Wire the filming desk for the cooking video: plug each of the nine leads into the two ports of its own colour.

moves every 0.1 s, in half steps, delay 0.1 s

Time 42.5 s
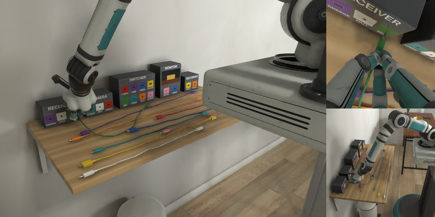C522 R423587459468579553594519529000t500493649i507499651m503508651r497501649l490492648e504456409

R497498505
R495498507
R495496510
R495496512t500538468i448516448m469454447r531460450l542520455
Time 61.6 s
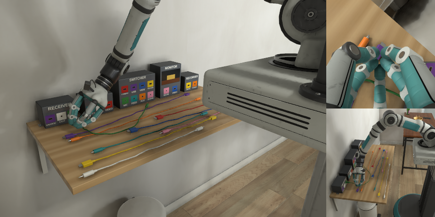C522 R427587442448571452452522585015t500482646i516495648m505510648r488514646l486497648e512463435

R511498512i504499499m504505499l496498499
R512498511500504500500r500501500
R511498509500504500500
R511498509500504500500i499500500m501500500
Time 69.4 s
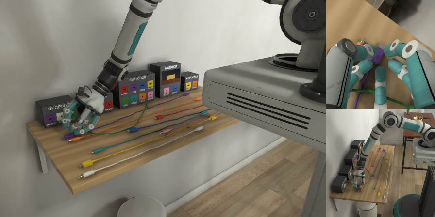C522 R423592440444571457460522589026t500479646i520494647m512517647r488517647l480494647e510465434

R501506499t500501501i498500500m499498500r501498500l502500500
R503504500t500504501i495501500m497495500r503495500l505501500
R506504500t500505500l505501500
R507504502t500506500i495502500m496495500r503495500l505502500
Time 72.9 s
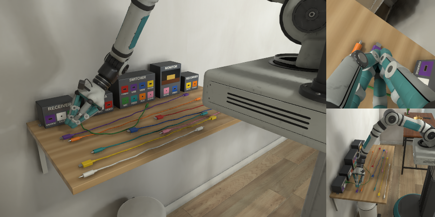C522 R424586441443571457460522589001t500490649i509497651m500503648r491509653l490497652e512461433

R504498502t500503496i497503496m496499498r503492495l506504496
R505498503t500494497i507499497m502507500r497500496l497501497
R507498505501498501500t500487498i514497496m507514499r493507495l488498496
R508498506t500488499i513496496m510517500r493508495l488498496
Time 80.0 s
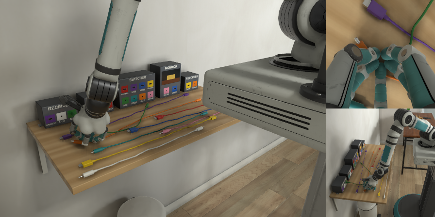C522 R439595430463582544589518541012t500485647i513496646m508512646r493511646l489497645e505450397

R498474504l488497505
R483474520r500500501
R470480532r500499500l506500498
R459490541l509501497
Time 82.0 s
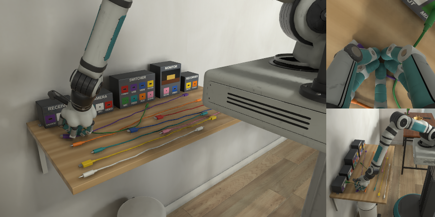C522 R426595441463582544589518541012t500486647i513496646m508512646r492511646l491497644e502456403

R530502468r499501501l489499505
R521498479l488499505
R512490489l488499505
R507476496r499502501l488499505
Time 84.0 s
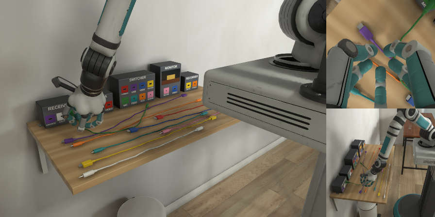C522 R436581430461585536583515553026t500479646i520494646m512517646r488517647l480494647e513440399

R502500511492462494500
R504500507495474497500
R503500503494486500500
R504500502494490500500
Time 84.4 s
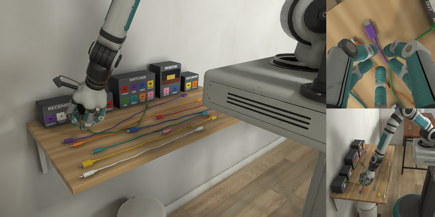C522 R436581432458588521568515572026t500479646i520494646m512517646r488517647l480494647e515439405

R505502503496490498500
R505500503497490500500
R503498503496492501500
R501498504497492503500
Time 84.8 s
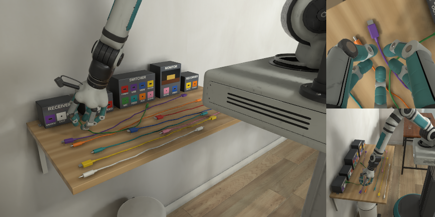C522 R436581432457589514562517577026t500479646i520494646m512517646r488517647l480494647e515439407

R501500504497490503500
R503502503497488503500
R505504506500474503500
R504504510500460506500
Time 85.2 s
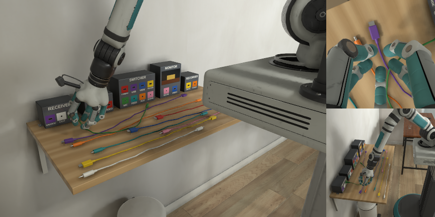C522 R435582433456589509556520581026t500479646i520494646m512517646r488517647l480494647e516440410

R503504513499456508500
R503506513498458510500
R502506511496458514500
R502506511498460515500
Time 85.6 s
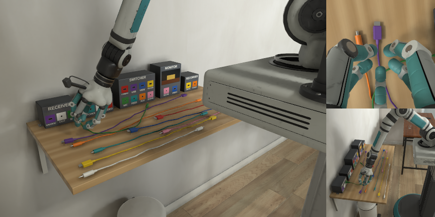C522 R435583435451587494528522593026t500479646i520494646m512517646r488517647l480494647e516442417

R502506511499462517500
R501506510499464520500
R501508510499466520500
R501508510500468521500
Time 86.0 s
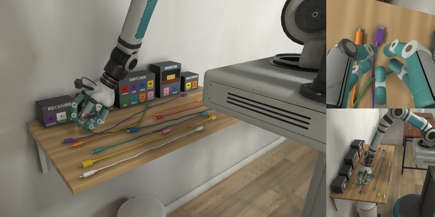C522 R435585437444580478497525597026t500479646i520494646m512517646r488517647l480494647e516447425

R501510507502472520500
R500508506502480517500
R500506503501488510500
R501504501500492506500
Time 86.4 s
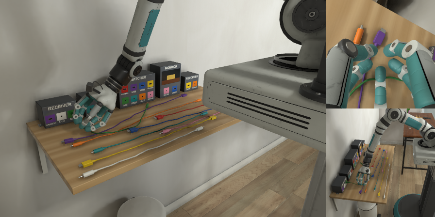C522 R434587438439572466474522594026t500479646i520494646m512517646r488517647l480494647e515453431

R503500500
hold
hold
R501498499
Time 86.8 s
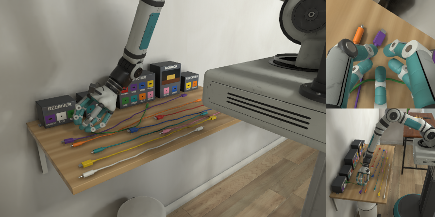C522 R434587438439570464470522593026t500479646i520494646m512517646r488517647l480494647e515455432

R498500494
R491504490
R481508482500502500500
R476510476
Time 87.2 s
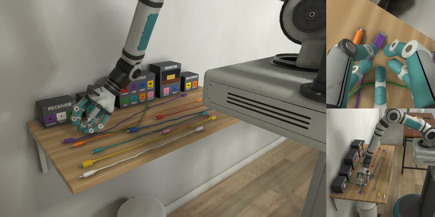C522 R432588437439571464470522593026t500479646i520494646m512517646r488517647l480494647e514456432

R477512475500502500500
R481514479
R491516490
R497514497
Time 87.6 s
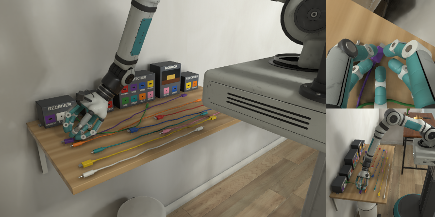C522 R427592432439571465471522593026t500479646i520494646m512517646r488517647l480494647e510459429

R501510499
R501506499t500502500i499500500m499499500r501498500l502500500
R503506500t500505500i496501500m497496500r503496500l504501500
R503506500
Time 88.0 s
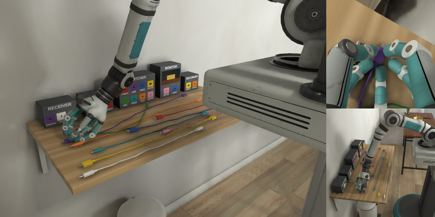C522 R427594432439571465471522593023t500480647i519494646m512516646r489516646l482493646e509461429

R506506500t500505500i495502500m497496500r502497501l503502501
R506504500t500505500i495502500m497496500r501497501l503502501
R506504500t500505500i495502500m497496500r501496501l502503501
R506504500t500505500i495502500m497496500r501495501l503503501
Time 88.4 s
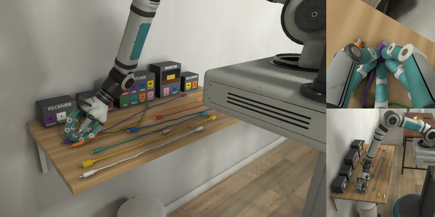C522 R427595432439571465471522593012t500486647i514495647m509512647r494512646l488494646e509462429

R506506500t500506499i495502499m496495499r501495500l503503500
R506506500t500506499i494502499m495495499r502494500l504504500
Rt500501499i493502500m494494500r502493502l499503500
Rt500500499i493502501m498498498r500494501
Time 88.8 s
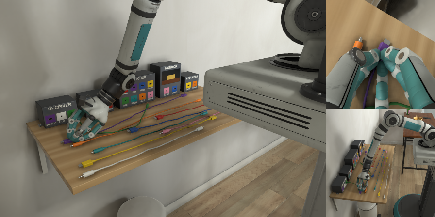C522 R428595433438570465471522593006t500489648i511497648m507510648r497509648l491494647e509462430

Ri491503500r498498498
R503506497i490504498
Rm497498498
Rt500508496i487505492m491489493r505487495l507506495
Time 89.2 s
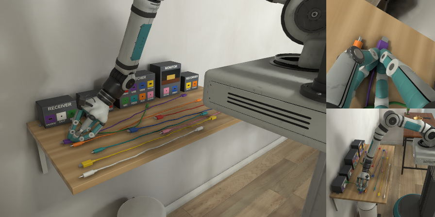C522 R428595433438570465471522593007t500487648i508497651m509511648r497508648l490494647e509462430

hold
hold
R503502497
R503500497r505489494
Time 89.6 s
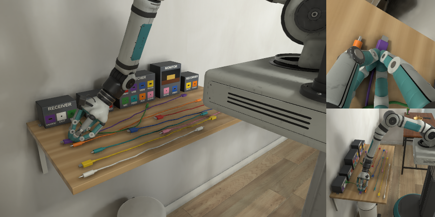C522 R428595433438570465471522593005t500488647i506498650m509509648r498506650l490494646e509462430

R502498496r506489494l508505495
R504494496t500508496i488504493m490489493r507488493l509506495
R503490497t500509495i487505492m489488491r507487492l511506493
R503486500i485505491m488487490r508487491l512506492
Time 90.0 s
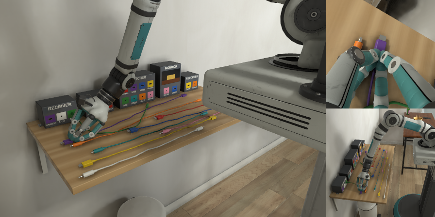C522 R428595433439571465472522593003t500488647i506498649m509509648r499504649l489495647e509462430

R503482500t500510494i484506490m488486489r509486490l514506491
R504480499t500511494i483506489m487486489r510485490l516506490
R504480499t500512493i481507488m486485488r510484489l517507489
R503478500i480507487m486484487r511482488l518507489
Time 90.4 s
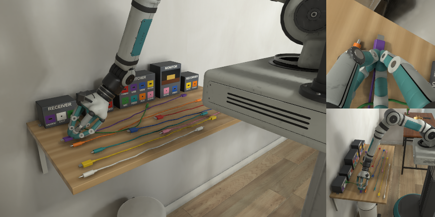C522 R428591433439571465472522593003t500489647i506497650m509508648r498504649l489495647e510459429

R500476500t500513492i478508486m485483486r512481486l519507487
R501480499t500514491i477508484m484482485r513480485l520508486
R504488499t500515491i476509483m484481484r514479484l521508485
R503494500i475509482m483481483r514478483l522508484
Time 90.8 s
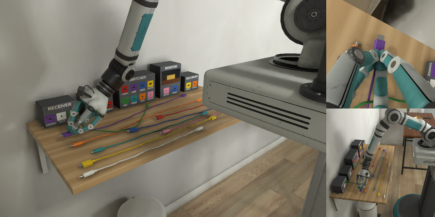C522 R428588433439571465472522593002t500489646i506497650m508508648r498504649l489495647e512456428

Rt500516490i474509481m483480482r515477482l523509483
Rt500517489i473510480m482479481r516476481l524509482
Rt500518489i472510479m481478480r516475480l525509481
R503496500501502499500t500518488i471510478m481477479r517474478l526510480
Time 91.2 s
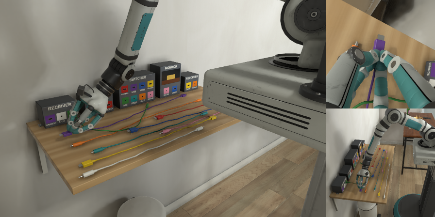C522 R428587433439571465471522593002t500489646i506497649m508508648r498504649l489495647e512456428

R500492500500506497500t500519487i470511476m480477478r518474477l527510479
R497490500500514494500t500520487i469511475m480476477r518473476l528510478
R494488502503522492500t500520486i468511474m479475476r519472475l529511477
R493488504503530489500t500521486i467512473m478474475r520471474l530511476
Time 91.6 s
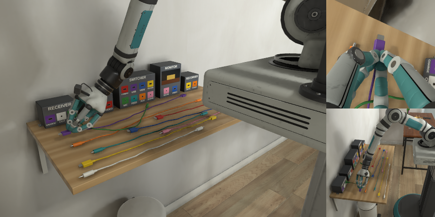C522 R427586433439573470479522595001t500490646i506497649m508507648r499504649l489495647e512454427

R490490504502536487500t500522485i466512472m478474474r520470472l531511475
R490492504502538487500t500522484i465512470m477473472r521469470l531512473
R488492505502538487500t500523484i464513469m477472471r521468469l532512472
R488494508502540487500t500523483i463513468m476472470r522468468l533512471
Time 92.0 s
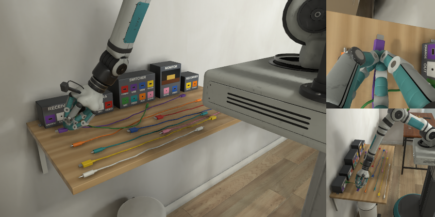C522 R424585434440579487507521598001t500490646i506497649m508507648r499504649l489496647e512450420

R485494508502542487500t500524483i462513466m476471469r522467467l534512470
R486494505502542490500t500524482i461513465m475470467r523466465l535513469
R487496506502542493500t500525481i460514463m475470466r523465464l535513467
R487496506503542492500i460514462m474469465r524465462l536513466
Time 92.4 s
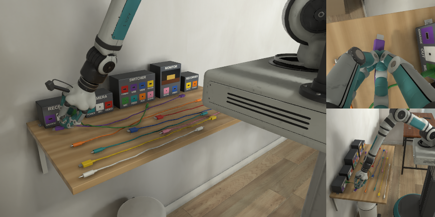C522 R421584437446584506538518591000t500491646i506497649m508507648r499504649l490496647e510448414

R485496508503544492500t500526480i459514461m474469464r524464461l537513465
R484496506502546496500t500527479i458514459m474468462r525463460l537514464
R485498508503544500500r525463459
R485498508504542502500t500528478i457515457m473467460r526462457l539514462
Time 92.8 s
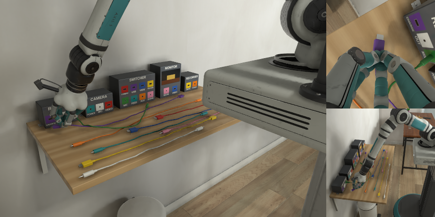C522 R417584438455586524567515573000t500491646i506497649m508507647r499504649l490496647e507450408

R487498509504542502500t500527479i458515459m473468462r525463459l537514464
R485498508503544503500
R485500508503544503500
R485500510503542503500
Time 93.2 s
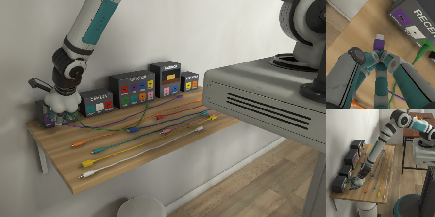C522 R414585441464585539586514548000t500491646i506497649m508507647r499504649l490496647e503454404

R487502509501540504500
R485500510501538504500
R487500512501536504500
R488502511501528504500
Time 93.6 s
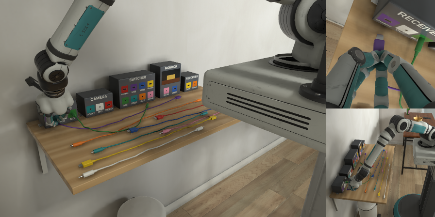C522 R410585444475584549596516521000t500491646i506497649m508507647r499504649l490496647e499461402

R490502509501520504500
R492500509500512503500
R497500505500504503500
hold
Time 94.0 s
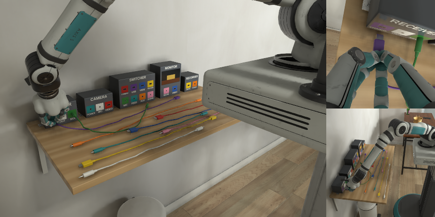C522 R408586446480583551598518508000t500491646i506497649m508507647r499504649l490496647e497467401

hold
hold
R503498500501502504500
R503500500502502509500
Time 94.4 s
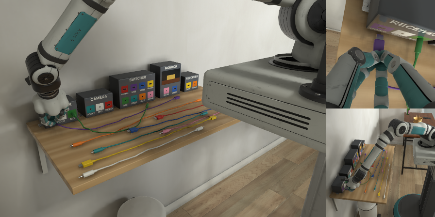C522 R408586446479583552598519508000t500491646i506497649m508507647r499504649l490496647e497467401

R503502500505504514500
R504502502507504517500
R503500500506502516500
R503500500505502512500
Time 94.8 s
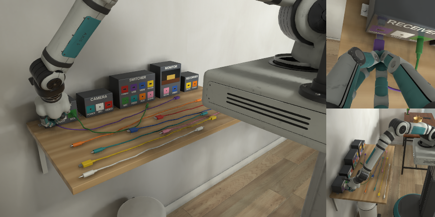C522 R408587446472579555595529506000t500491646i506497649m508507647r499504649l490496647e497466401

R503500500502502506500
hold
R503496500
hold
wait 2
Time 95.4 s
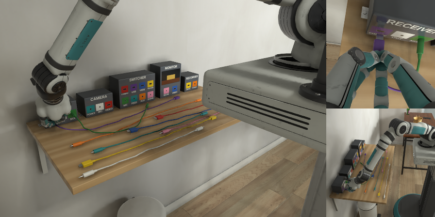C522 R407587446470577557594533506000t500491646i506497649m508507647r499504649l490496647e497466400

R504498502500500503500
R503498503498500504500
R503498503498498504500
R503498503498498504500
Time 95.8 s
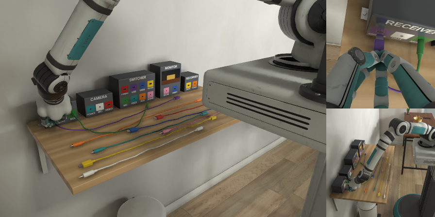C522 R407587447468577556594534506000t500491646i506497649m508507647r499504649l490496647e497466401

R503498503
R501498504
R498498504
R497498505
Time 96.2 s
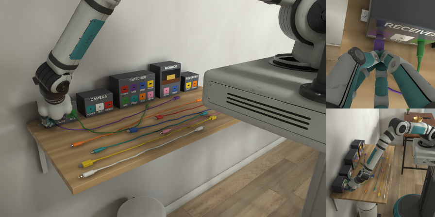C522 R407588448467576555593536506000t500491646i506497649m508507647r499504649l490496647e498465402

R498498507
R497496508t500528477i456515455m472467458r526462455l539514460
R494494511t500531474i453516448m470464452r528459448l542515454
R492494512t500533469i450517440m469462445r529456440l545515447
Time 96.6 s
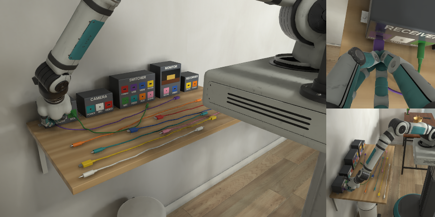C522 R406588448467577555593535506000t500492645i506497649m508507647r499504649l490496647e497466402

R491494516t500534467i449517435m468461441r530455435l546516443
R488494519t500534468i449517436
R485494519t500533469m468461441r529456436l545515444
R483494520r529455436
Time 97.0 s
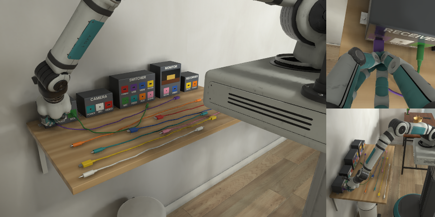C522 R406588449468577555594535506000t500493644i505499649m509507647r500504649l490497647e497467403

R488496516i450516437
hold
hold
R497496508
R501498501t500532470i451516438m468461443r529455437l545513445
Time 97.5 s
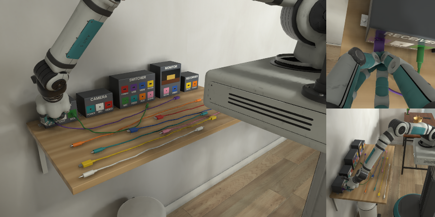C522 R405587450468577555594535506000t500493644i505499649m509507647r500505649l490498647e497468403

R503498500t500523480i461512458m473469460r522465459l537511462
Rt500503495i488504486m489490487r505487486l513504488
Rt500487502i514496498m502508498r489511497l492497499
Rt500486503i516495499m503510500r487513499l488496501
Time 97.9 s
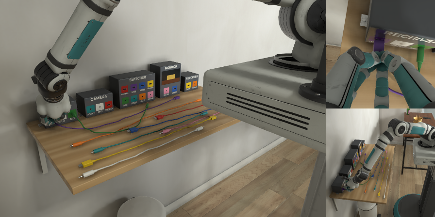C522 R405588450468577555593535506001t500492644i505498648m510508647r500504648l490497646e497467403

Rt500489503r488512500l488496501
Rr492509502
Rr494506501l498499500
Rm501501500r495505501
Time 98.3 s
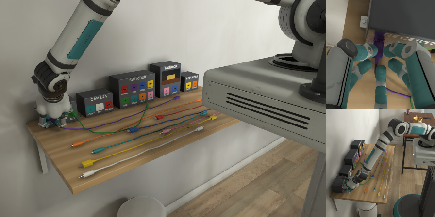C522 R405587450467577555593536506025t500478646i520494647m512517647r490516646l478493646e497467403

R506496498l501501500
R507494496r496503501
R509488492
R513482488t500501500i498501500m499498500r499500501l501500500
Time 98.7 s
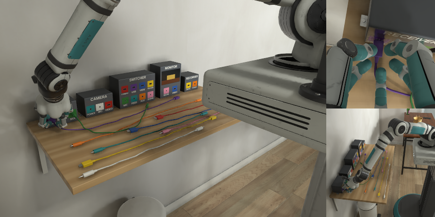C522 R405587449467576555593536506029t500478646i521493647m513518647r486520646l478493646e497466402

R519472486t500505500i494502500m497496500r503496500l504501500
R525464486499500499500r506493500
R539458495498498494500t500505500i494502499m496496499r504495499l504501500
R552460510495494491500t500504500m497497499r503495499l504501500
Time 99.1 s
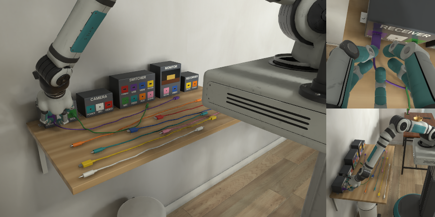C522 R409582447467577555593535506023t500482647i517495647m511515647r487517647l481494646e500460401

R565468528492492488500m498498500r503496500l504501500
R571476544490490485500t500504498i494502497m497495497r504495497l506502497
R576484553490488485500t500512493i482506489m490485490r511485490l517506490
R579490559488486487500t500499500i500499500m500499500r500499500l500501500
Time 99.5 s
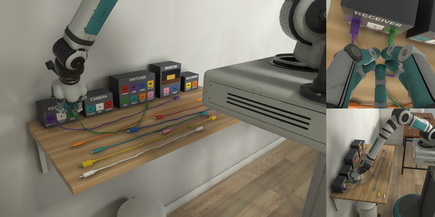C522 R421575452471582549596528510013t500486646i513496646m508512646r491512646l485495646e507449405

R580494563489488488500t500500501i500499500m500499500r501500500l500500501
R580494566492488491500i501500500
R580498566492490494500t500502499i498501499m499499499r501499499
R580498566493490495500t500499501i502500502m501502502r499502502l499500502
